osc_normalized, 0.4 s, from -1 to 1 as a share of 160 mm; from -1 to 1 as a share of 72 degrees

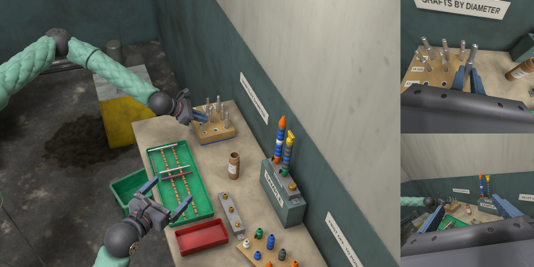R 768 -45 422, 57 82 -7, 82 -57 2, 110. L 865 548 142, 83 15 -54, 14 -99 -6, 15. Base. Camera 861 -854 1459, -1 71 -71, 100 -1 -2

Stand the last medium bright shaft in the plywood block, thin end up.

[0.000, 0.000, 0.000, 0.000, 0.000, 0.000, -1.00, 0.029, 0.015, 0.005, -0.001, -0.032, -0.013, 0.99, 0.000, 0.000, 0.000]
